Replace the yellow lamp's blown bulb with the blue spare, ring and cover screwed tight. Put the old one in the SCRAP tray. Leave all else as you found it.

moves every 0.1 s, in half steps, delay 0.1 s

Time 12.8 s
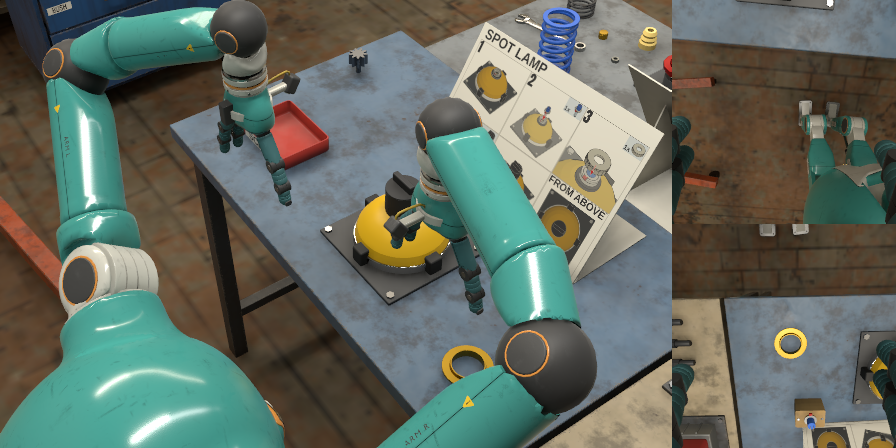C545 R529718447500600500443500582126t500425646i512574647m488574647e546673375 L466713494499600500559500419126t500575645i512426647m488426647e402685516

hold
E510504
E536512
E567522
E591530
E595532
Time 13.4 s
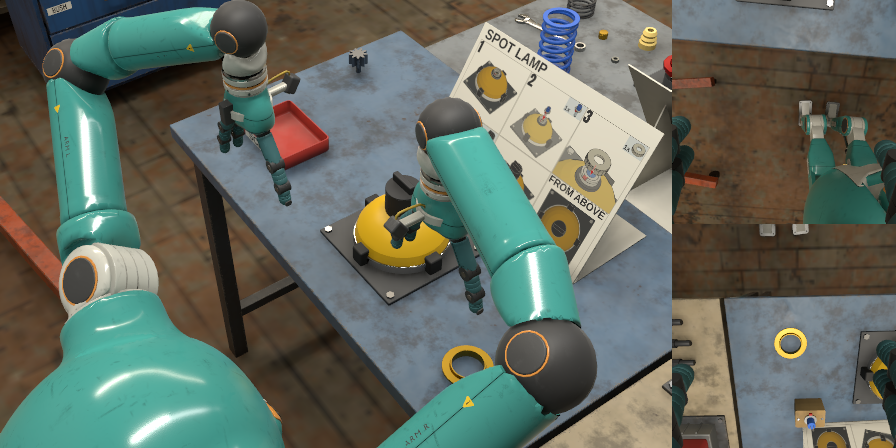C545 R529718447500600500443500582126t500425646i512574647m488574647e546673375 L466713494499600500559500419126t500575645i512426647m488426647e402685516

E577526
hold
hold
hold
hold
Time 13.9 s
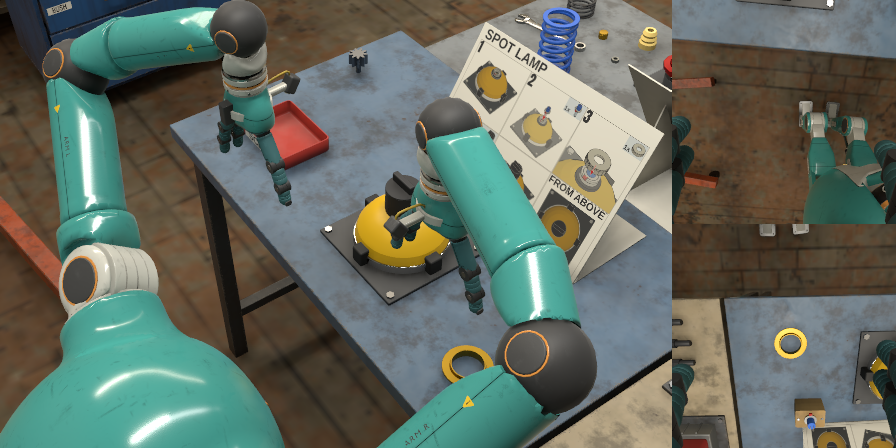C545 R529718447500600500443500582126t500425646i512574647m488574647e546673375 L466713494499600500559500419126t500575645i512426647m488426647e402685516

hold
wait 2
B502498497
B510492485
B521484468
B530477455
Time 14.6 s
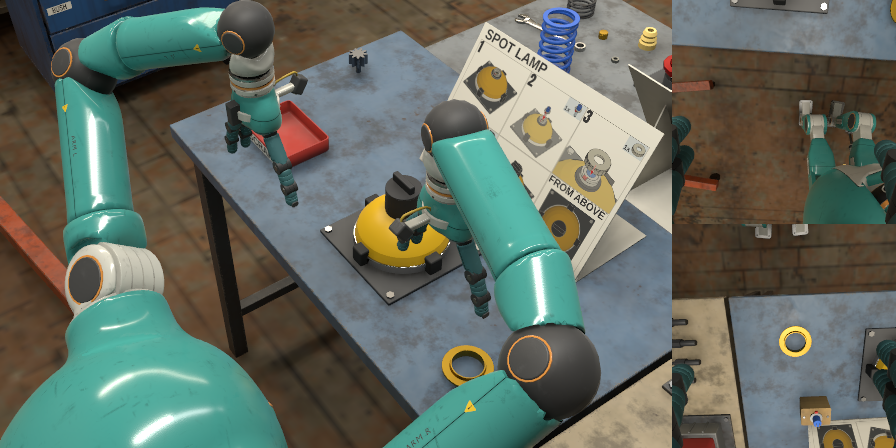C545 R533718444500600500445500584126t500425646i512574647m488574647e548673373 L471713493500600500556500417126t500575645i512426647m488426647e407686517

B533474451
B528477457
B518485471
hold
hold
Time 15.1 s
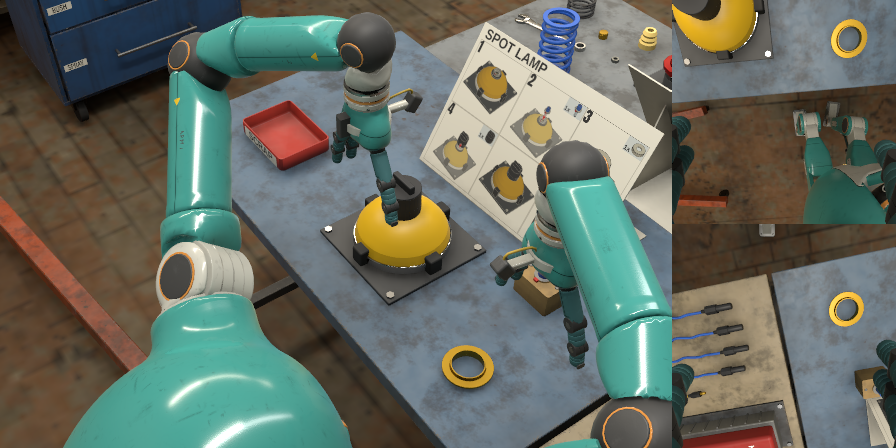C545 R561719427499600500458499591126t500425646i512574647m488574647e563673354 L506713484499600500543501410126t500575645i512426647m488426647e446685518

hold
hold
hold
hold
hold
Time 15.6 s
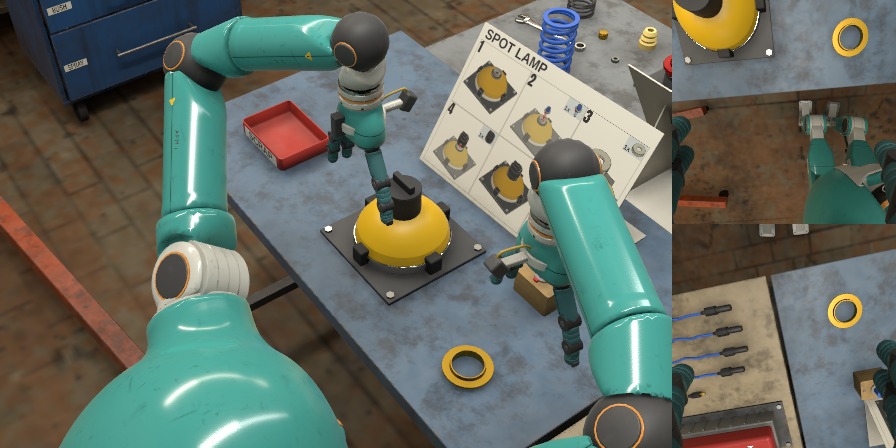C545 R559718428499600500458500591126t500425646i512574647m488574647e563673355 L504713485499600500544500410126t500575645i512426647m488426647e445686518

hold
hold
L506502504500504500500
L511504510499510498500
L517506516499516498500
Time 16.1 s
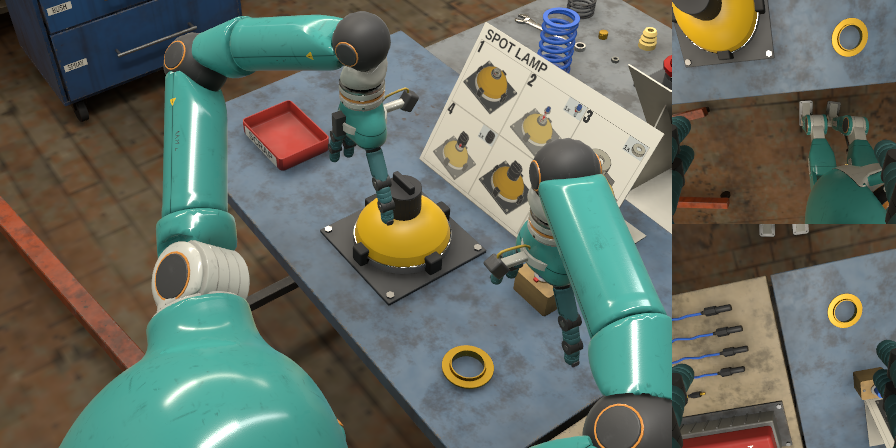C545 R559718428500600500458500591126t500425646i512574647m488574647e563673355 L505714486499600500542500409126t500575645i512426647m488426647e446686518

L522508523499522498500
L529512528499526498500e515516508
L533516533498530496500e517522512
L535522541498534496500e514522511
L536524547500538496500e513522509
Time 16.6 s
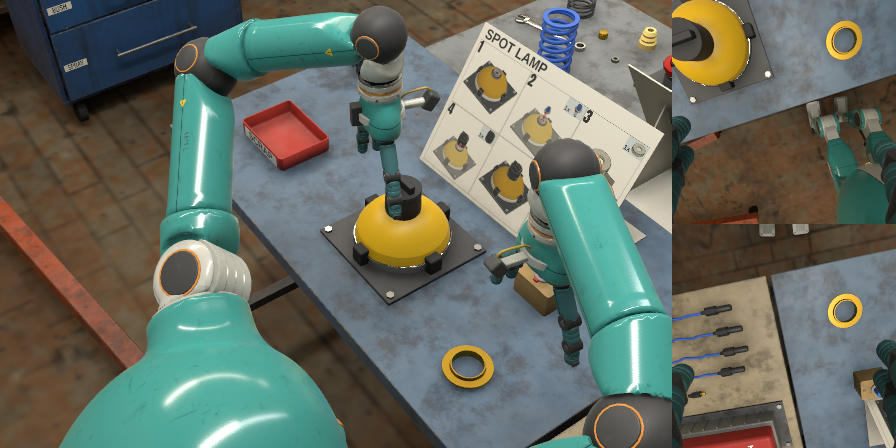C545 R559718428500600500458500591126t500425646i512574647m488574647e563673355 L512717493501600498519498402126t500575645i512426647m488426647e449689520

L536530552500542496500e514526511
L535532554500544496500e512528512
L531538561501542497500e510528511
L527542565504542498500e510532511
L522542565504542498500e507530510
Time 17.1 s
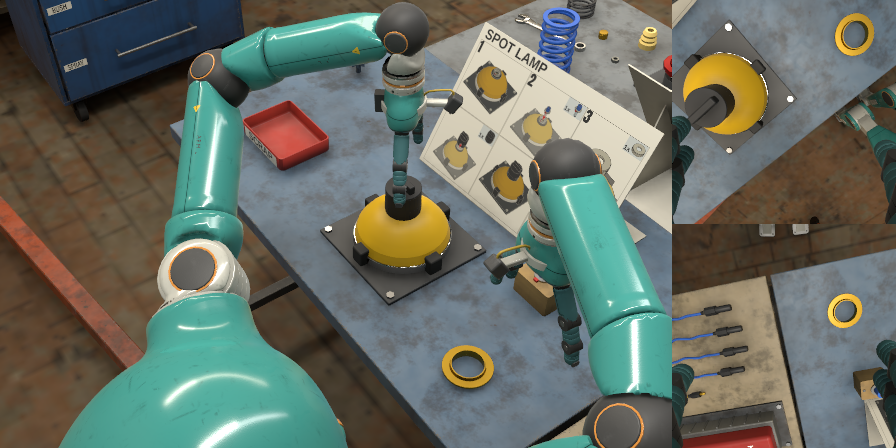C545 R559718428500600500458500591126t500425646i512574647m488574647e563673355 L521726508503600497480497402126t500575645i512426647m488426647e452696523

L517544563504542498500e505534511
L511546561504538498500e502532510
L504546560504534500500e497528508
L500542555505532502500e496524506
L499538549504528503500e498522505
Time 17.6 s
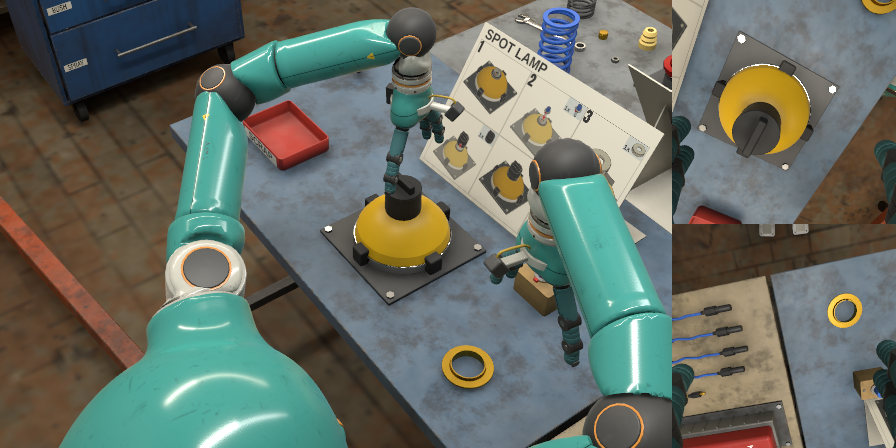C545 R559718428500600500458500591126t500425646i512574647m488574647e563673355 L524738525502600498446500416126t500575645i512426647m488426647e453704526

L497532541503524501500e498522505
L496526533503518501500
L494520525503512501500
L496512515501508502500
L498506505501504502500
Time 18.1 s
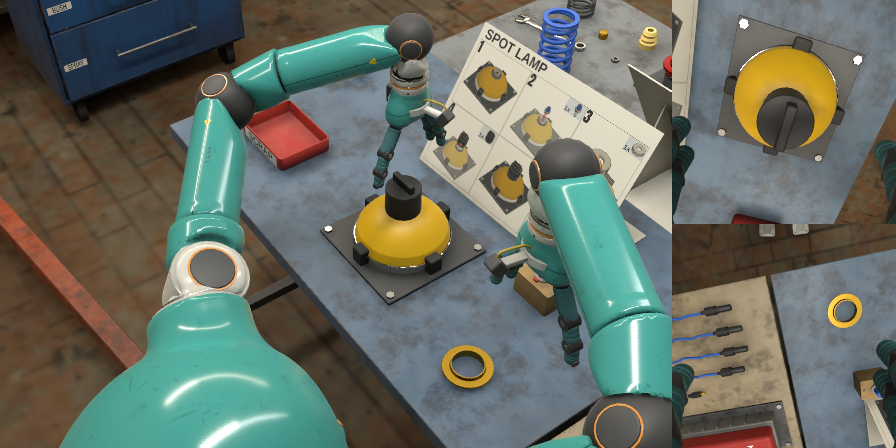C545 R559718428500600500458500591126t500425646i512574647m488574647e563673355 L523745535500600500432500427126t500575645i512426647m488426647e453709527

hold
hold
L498504501500508500500t500498500i500502500m500502500
L497510499500520500500t500490500i500510500m500510500
L497518499500534500500t500488500i500512500m500512500
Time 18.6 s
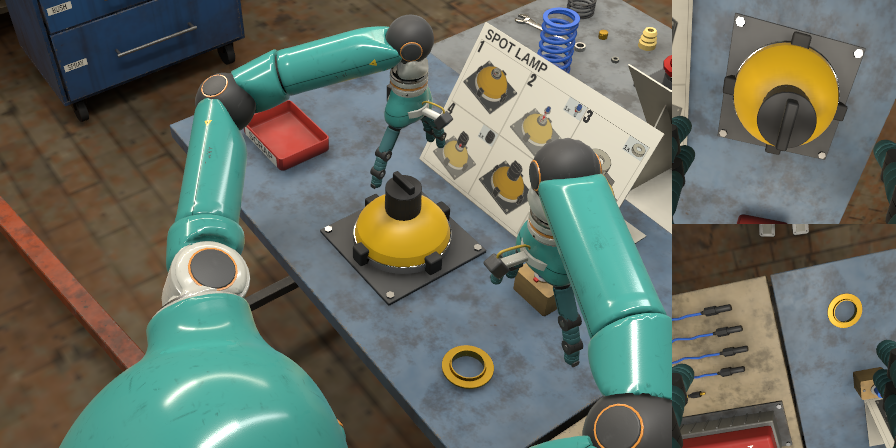C545 R559718428500600500458500591126t500425646i512574647m488574647e563673355 L523746535500600500428500431126t500574646i512427647m488427647e453709527

L497526499502546499500t500489500i500511500m500511500
L496532500502552499500t500492500i500511500m500511500
L496532500499550498500t500494500i500511500m500511500
L496532500500540500500t500495500i500511500m500511500
L497530499500526500500t500494500i500511500m500511500
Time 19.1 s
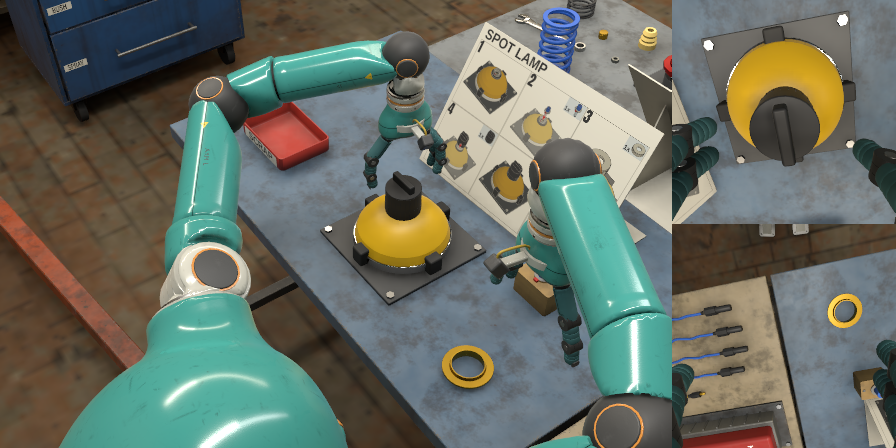C545 R559718428500600500458500591126t500425646i512574647m488574647e563673355 L522754535500600500406500467095t500558646i512446647m488446647e450711527

L500528500500512500500t500493500i500504500m500504500
L500526500500504500500t500492500i500504500m500504500
L500526500t500492500i500503500m500503500
L498526501t500501500
L500524500t500493499i500510499m500510499
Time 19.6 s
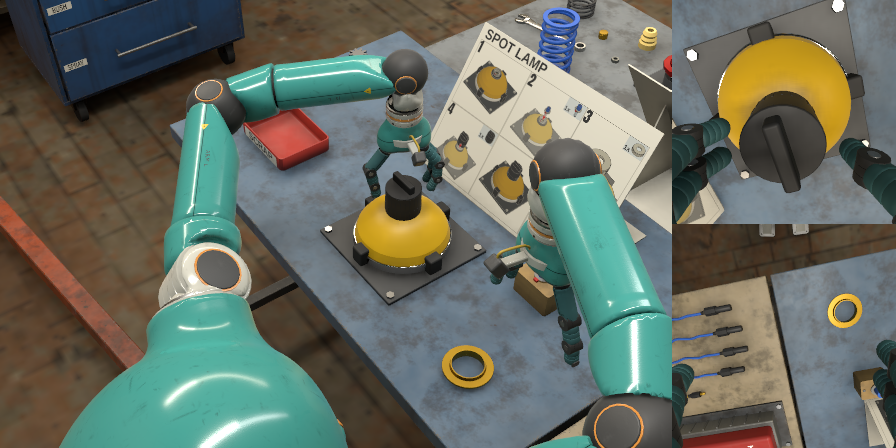C545 R559718428500600500458500591126t500425646i512574647m488574647e563673355 L522762535500600500403500476077t500548646i512454647m488454647e448713527

L500522500t500497500i500501500m500501500
L500516500
L500510500t500499500
L500504500
hold
